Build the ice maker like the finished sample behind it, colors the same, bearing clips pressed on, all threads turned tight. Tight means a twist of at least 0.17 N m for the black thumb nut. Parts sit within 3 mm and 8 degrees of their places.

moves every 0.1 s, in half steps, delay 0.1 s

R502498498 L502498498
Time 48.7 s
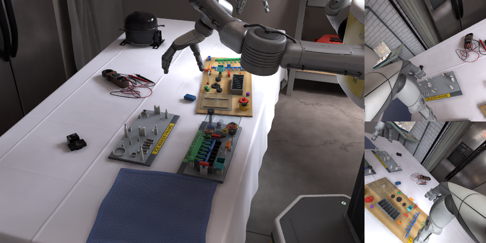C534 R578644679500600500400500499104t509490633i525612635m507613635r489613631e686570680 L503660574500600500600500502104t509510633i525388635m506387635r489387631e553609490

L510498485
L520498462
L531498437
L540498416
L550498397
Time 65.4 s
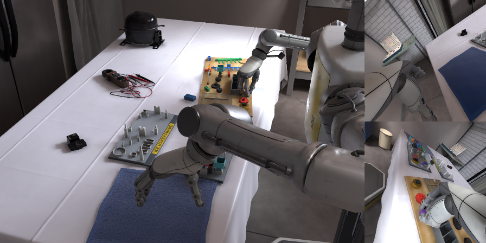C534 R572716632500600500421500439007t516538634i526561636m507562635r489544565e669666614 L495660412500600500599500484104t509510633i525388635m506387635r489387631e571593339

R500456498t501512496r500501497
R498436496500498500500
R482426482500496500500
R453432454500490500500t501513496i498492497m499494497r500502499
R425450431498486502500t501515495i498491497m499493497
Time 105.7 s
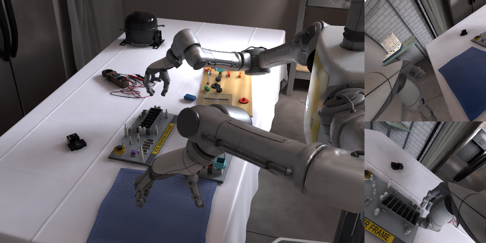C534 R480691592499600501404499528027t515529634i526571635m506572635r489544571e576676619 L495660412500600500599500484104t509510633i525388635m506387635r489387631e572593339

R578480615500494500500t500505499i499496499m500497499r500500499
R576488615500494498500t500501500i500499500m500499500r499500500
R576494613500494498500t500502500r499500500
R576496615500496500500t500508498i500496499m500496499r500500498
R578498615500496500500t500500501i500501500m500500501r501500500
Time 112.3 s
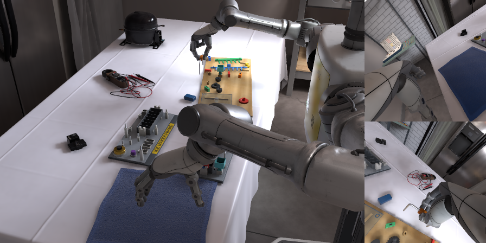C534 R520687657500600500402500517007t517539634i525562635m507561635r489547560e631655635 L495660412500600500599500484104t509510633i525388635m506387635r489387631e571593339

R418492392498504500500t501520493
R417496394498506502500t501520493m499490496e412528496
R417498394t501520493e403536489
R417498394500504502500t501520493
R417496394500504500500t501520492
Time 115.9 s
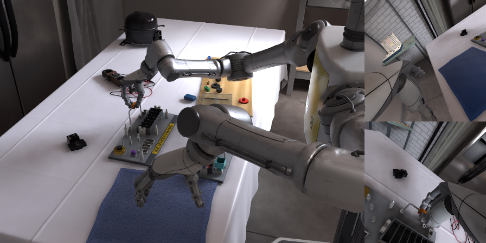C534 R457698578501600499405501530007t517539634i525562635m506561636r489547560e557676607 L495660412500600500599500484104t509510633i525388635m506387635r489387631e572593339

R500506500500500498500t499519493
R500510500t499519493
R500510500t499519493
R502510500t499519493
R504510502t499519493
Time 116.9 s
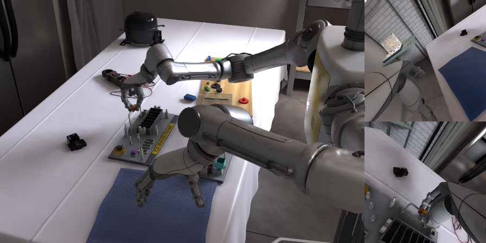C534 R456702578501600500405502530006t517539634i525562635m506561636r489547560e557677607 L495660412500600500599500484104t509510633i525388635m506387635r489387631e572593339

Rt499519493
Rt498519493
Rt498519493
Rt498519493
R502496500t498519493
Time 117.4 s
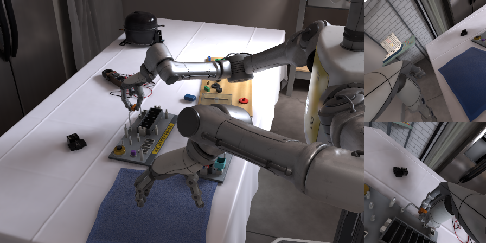C534 R456701578502600499405502530007t517539634i525562635m506561636r489547560e557677607 L495660412500600500599500484104t509510633i525388635m506387635r489387631e572593339

R502490500t498519493
R502484500t498519493
R502482500t498518493
R502486500t498518493
Rt498519493
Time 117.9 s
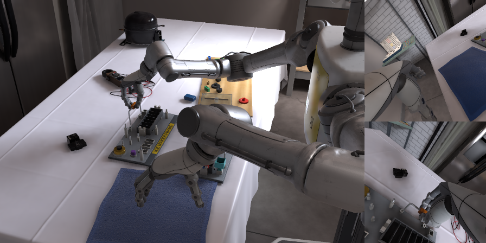C534 R456699578502600499405502530007t517539634i525562635m506561636r489547560e557676607 L495660412500600500599500484104t509510633i525388635m506387635r489387631e572593339

Rt498519493
Rt498519493
Rt498519493
Rt498519493
Rt498519493
Rt498519493
Rt498519493
Rt498519493
Rt497519493
R502500500502500500500t497519493
R502506496504500500500t497519493
R502510496506502501500t497519493
R502510496t497519493
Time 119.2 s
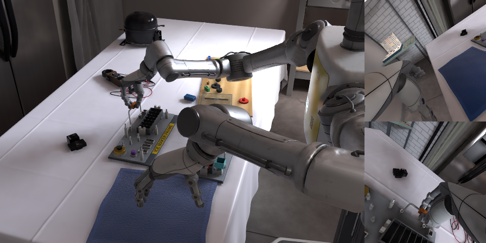C534 R456699578502600501405501530007t517539634i525562635m506561636r489547560e556676607 L495660412500600500599500484104t509510633i525388635m506387635r489387631e572593339

R502504498502500502500t497519493
R502500500502500502500t497519493
Rt497519493
Rt497519493
Rt497519493
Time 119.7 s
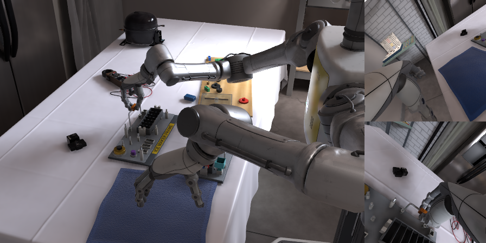C534 R456701578501600503405500531007t517539634i525562635m506561636r489547560e556677606 L495660412500600500599500484104t509510633i525388635m506387635r489387631e572593339

R502500500t497519493
R502504500t497519493
R502506500t497519493
R504506500t497519493
R504506502t497519493
R502506502t497519493
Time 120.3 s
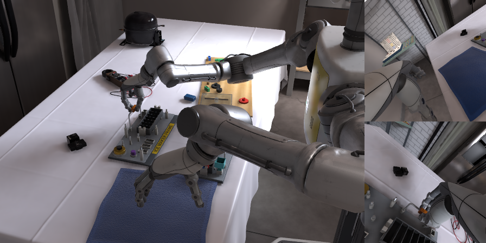C534 R456702577501600503405500531007t517539634i525562635m506561636r489547560e557678606 L495660412500600500599500484104t509510633i525388635m506387635r489387631e572593339

R502508502t496518493
Rt496518493
Rt496518493
R504506504t496519494
R504504504t496518494
R506502503t496518494
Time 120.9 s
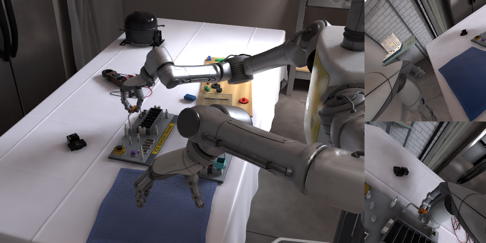C534 R456703577500600503405499530007t517538634i525562635m506561636r489547560e557678605 L495660412500600500599500484104t509510633i525388635m506387635r489387631e572593339

R504502504t496519493
Rt496519493
R500500504t496519493
R502500504t496519493
R503500506t496519493
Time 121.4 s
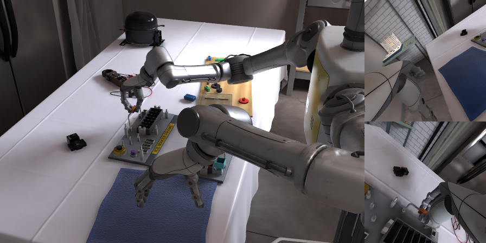C534 R456702577501600503405500531007t517538634i525562635m506561636r489547560e557678605 L495660412500600500599500484104t509510633i525388635m506387635r489387631e572593339

R505498507t496519493
R505500507t496518493
R502504502t496519493
R500506502t496518493
R502506502t496518494
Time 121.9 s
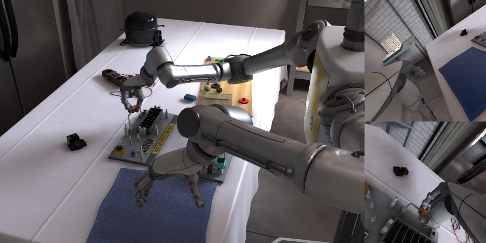C534 R456703577501600503405500531007t517538634i525562635m506561636r489547560e557678605 L495660412500600500599500484104t509510633i525388635m506387635r489387631e572593339

R502506502t495518494
Rt495518494
R504508504t495518493i499490496
R504508504t495519493m500491496
R504508502t495518493
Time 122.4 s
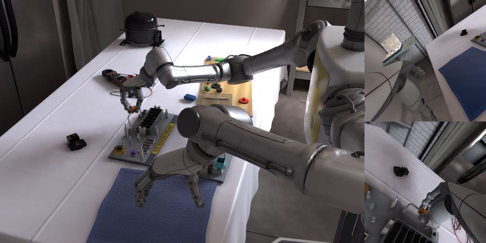C534 R456703577501600503405500531007t517538634i526562635m506561635r489547560e556678605 L495660412500600500599500484104t509510633i525388635m506387635r489387631e572593339

R502508502500500498500t495518493
R502508502t495518493
R504508502500502498500t495518493
R504508502t495518493
R504510502500502498500t495518494
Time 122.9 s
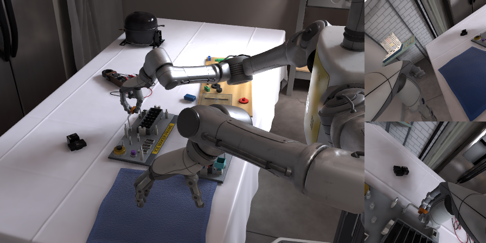C534 R456703577502600504405500532007t517538634i526561635m507561635r489547560e556678605 L495660412500600500599500484104t509510633i525388635m506387635r489387631e571593339

R504508502t495518494
R504508502t495518494
R502508502500502498500t496519494
Rt496519494
Rt496519493
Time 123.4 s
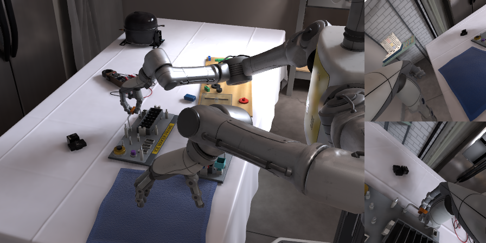C534 R455704576503600504406501533007t517538634i526561635m507561635r489547560e555678604 L495660412500600500599500484104t509510633i525388635m506387635r489387631e571593339

R504506502500500500500t496519493
R504506500t496519493
R504506502t496519493
R504504504t496519493
R504502502t496519493
R502502502t496519493
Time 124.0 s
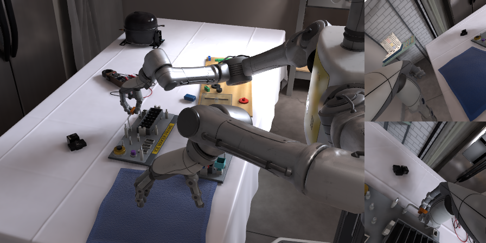C534 R455704576502600504406501533007t517538634i526561635m507561635r489547560e555678604 L495660412500600500599500484104t509510633i525388635m506387635r489387631e572593339

R500500504t496519493
Rt496519493
R504500504t496519493
R503498506t496519493
R503500506t496519493
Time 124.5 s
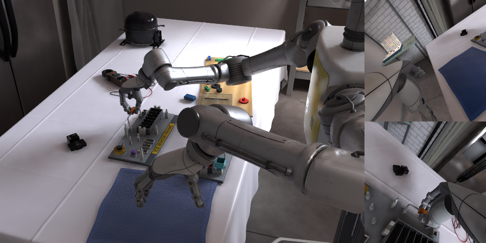C534 R455704576503600504406501533007t517538634i526561635m507561635r489547560e555678604 L495660412500600500599500484104t509510633i525388635m506387635r489387631e572593339

R504502504t496519493
R504504500t496519493
R502506500t496519493
R502508502t496519493
Rt496519493
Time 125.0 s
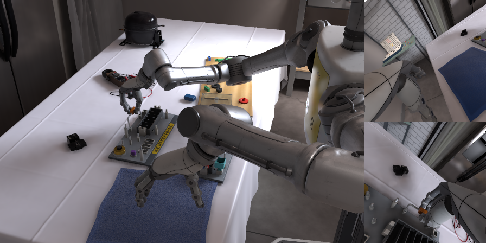C534 R455704576502600504406501533007t517538634i526561635m507561635r489547560e555678604 L495660412500600500599500484104t509510633i525388635m506387635r489387631e572593339

Rt496519493
R506506505t496519493
R508504505t496519493
R506504505t496519493
R504502502t496519493
Rt497519493
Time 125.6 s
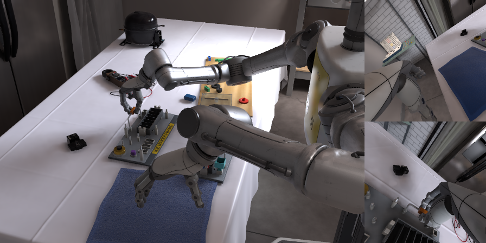C534 R456704576502600504406501533007t517538634i526561635m507561635r489547560e555678604 L495660412500600500599500484104t509510633i525388635m506387635r489387631e572593339

Rt497519493
R504504502t497519493
R504506502t497519493
Rt497519493
R504506502t497519493
R502504500t497519493
Rt497519493
R502502502t497519493
R500500502t497519493
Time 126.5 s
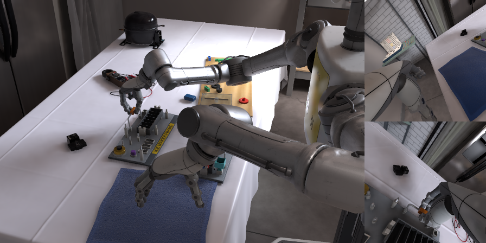C534 R456704576502600504406501533007t517538634i526561635m507561635r489547560e555678603 L495660412500600500599500484104t509510633i525388635m506387635r489387631e572593339

R498500500t497519493
Rt497519493m499492496
R500498502t497519493
R500500502t497519493
R500502500t497519493
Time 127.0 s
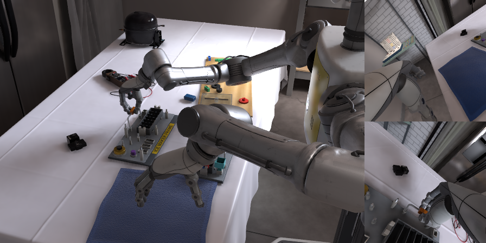C534 R455704576503600504406501533007t516538634i526561635m507561635r489547560e555678603 L495660412500600500599500484104t509510633i525388635m506387635r489387631e572593339

R500504498t497519493
Rt497519493
R500506500t497519494
R500504500t497519494
R500502502t497519494
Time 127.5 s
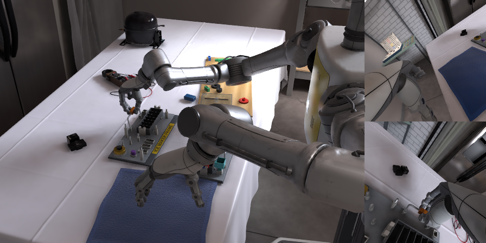C534 R455704576503600504406501533007t516538634i526561635m507560635r489547560e554678603 L495660412500600500599500484104t509510633i525388635m506387635r489387631e572593339

Rt498520493
R502502500t498520493m500492497
R502502500t498520493
R502502498t498520493
R502504498500500500500t498520493
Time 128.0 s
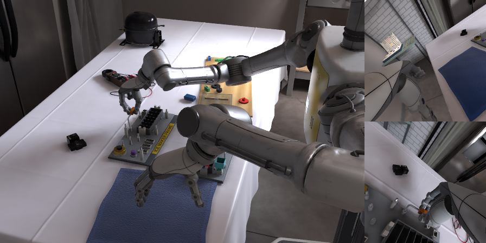C534 R455704577503600504406501533007t516538634i526560635m508561636r489547560e555678603 L495660412500600500599500484104t509510633i525388635m506387635r489387631e572593339

R504504500t498520493
R502504500t498520493
Rt498520493
R502504498t498520493
Rt498520493
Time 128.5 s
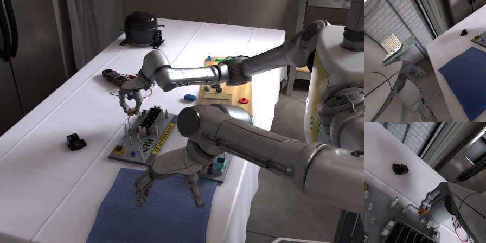C534 R455705577503600504406501533007t516538634i526560635m508561636r489547560e555679603 L495660412500600500599500484104t509510633i525388635m506387635r489387631e572593339

R502504500500498498500t498520493
R502506500t498520493
R502506500500500500500t498520493m498491496
R502506498t498520493
R502506500t499520493
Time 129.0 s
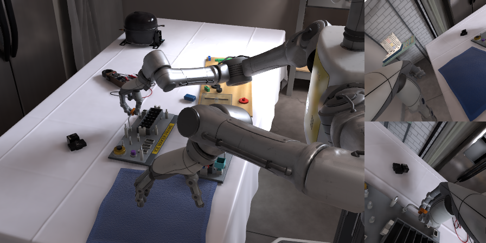C534 R455706577503600505406502533007t516538634i526560635m507561636r489547560e555679603 L495660412500600500599500484104t509510633i525388635m506387635r489387631e572593339

R502508500t499520493
Rt499520493
R504508500t499520493
Rt499520493
R502508498t499520493
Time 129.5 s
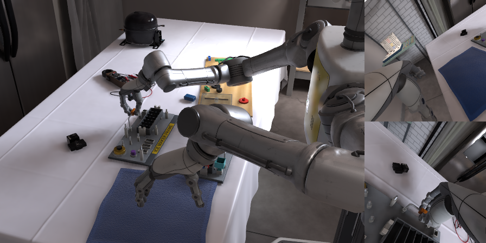C534 R455706578503600505406501533007t516538634i526560635m506561636r489547560e555679603 L495660412500600500599500484104t509510633i525388635m506387635r489387631e572593339

R502508500t499520493
R504508500498498498500t499520493
Rt499520493
R502500502500500500500t499520493
Rt499520493
